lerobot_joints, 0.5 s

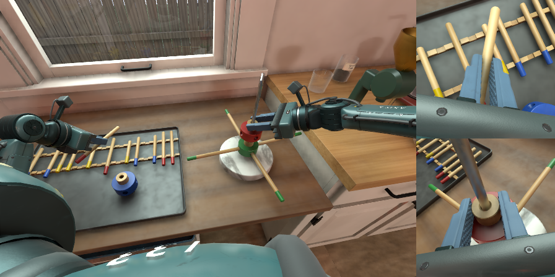R joints 96 15 -128 69 16 34 -105, 570 60 175, 10 88 -46, 99 -11 0, 31. L joints -15 32 42 115 54 -82 160, 381 497 121, 64 -4 -77, -7 -100 0, 11. Torso joints 424. Base. Head 21 45. Camera 105 29 554, 66 25 -71, 36 -93 0
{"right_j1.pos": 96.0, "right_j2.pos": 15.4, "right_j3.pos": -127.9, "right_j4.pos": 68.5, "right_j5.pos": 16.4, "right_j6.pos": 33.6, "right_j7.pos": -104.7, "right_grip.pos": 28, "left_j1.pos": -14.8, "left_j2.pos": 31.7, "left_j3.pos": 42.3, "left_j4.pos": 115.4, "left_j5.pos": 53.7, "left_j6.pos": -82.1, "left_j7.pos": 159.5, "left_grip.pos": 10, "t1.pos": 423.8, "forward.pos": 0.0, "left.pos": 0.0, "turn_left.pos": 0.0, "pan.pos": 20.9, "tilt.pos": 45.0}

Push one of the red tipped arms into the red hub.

{"right_j1.pos": 96.1, "right_j2.pos": 15.3, "right_j3.pos": -127.9, "right_j4.pos": 68.6, "right_j5.pos": 16.3, "right_j6.pos": 33.5, "right_j7.pos": -104.6, "right_grip.pos": 18, "left_j1.pos": -7.5, "left_j2.pos": 34.4, "left_j3.pos": 27.2, "left_j4.pos": 122.0, "left_j5.pos": 56.0, "left_j6.pos": -85.8, "left_j7.pos": 161.7, "left_grip.pos": 0, "t1.pos": 424.1, "forward.pos": 0.0, "left.pos": 0.0, "turn_left.pos": 0.0, "pan.pos": 20.7, "tilt.pos": 45.0}
